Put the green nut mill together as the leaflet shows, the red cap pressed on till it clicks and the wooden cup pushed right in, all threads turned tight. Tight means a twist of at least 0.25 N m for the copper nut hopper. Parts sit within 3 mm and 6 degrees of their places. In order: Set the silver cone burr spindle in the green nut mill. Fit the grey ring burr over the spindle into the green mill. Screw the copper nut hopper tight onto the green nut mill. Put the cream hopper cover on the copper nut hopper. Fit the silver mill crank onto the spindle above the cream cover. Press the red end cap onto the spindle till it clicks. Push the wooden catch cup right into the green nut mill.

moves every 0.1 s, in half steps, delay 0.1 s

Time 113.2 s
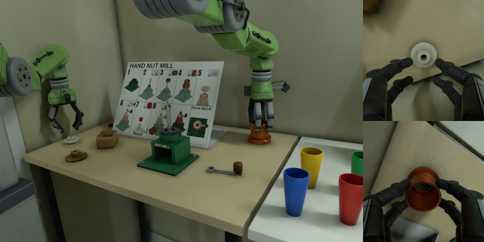C518 R556578468500600500503500400039t519472646i518527646m482528646r482471646e516492405 L385579493500600500418500443035t518526647i518474647m482474647r482526647e387521416

R452414449500438500500e456520441 Le500502504
R438414448500434500500
R426422451498436500500
R419430458496442500500
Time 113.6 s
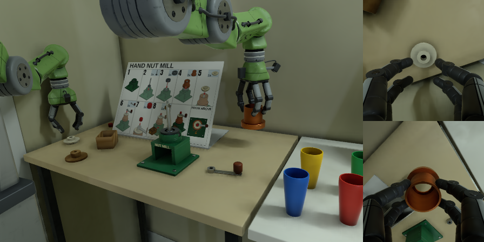C518 R547561459501600502541501409039t519472646i518527646m482528646r482471646e506496392 L384579493500600500418500443035t518526647i518474647m482474647r482526647e387521416

R413434462498446500500
R407436463502448500500e450494449
R405438461506450498500e450508444
R403440463506452496500e454512445
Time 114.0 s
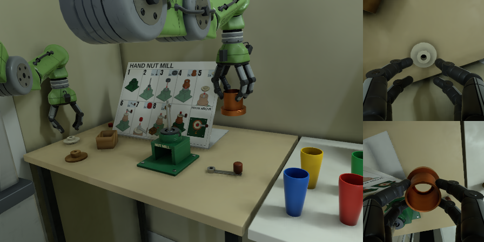C518 R529547451502600503574501433039t519472646i518527646m482528646r482471646e495494380 L385579493500600500418500443035t518526647i518474647m482474647r482526647e387521416

R401442465506456496500e458514453 Le500502502
R397448469506458498500e465516458 Le500498502
R396454472506460500500e469510458
R396464474504464500500e473504466
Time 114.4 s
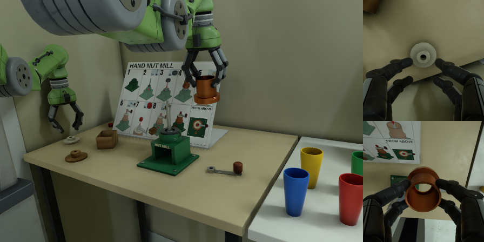C518 R509535444504599510592500460039t519472646i518527646m482528646r482471646e485498369 L384579493500600500418500443035t518526647i518474647m482474647r482526647e387521416

R398478475500466502500e478506474
R414498480498470502500e485510485 Le500498500
R439518486496474500500
R466544494490476501500
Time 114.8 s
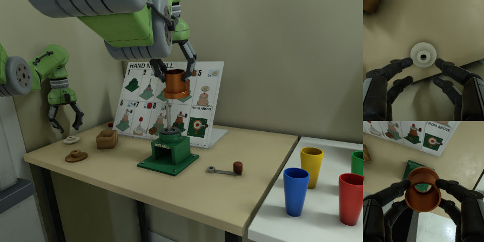C518 R488530440502599513599500484039t519472646i518527646m482528646r482471646e480500362 L384579493500600500418500443035t518526647i518474647m482474647r482526647e387521416

R486564501486474501500
R496576504486472501500
R500578502486472501500
R500568500492476501500
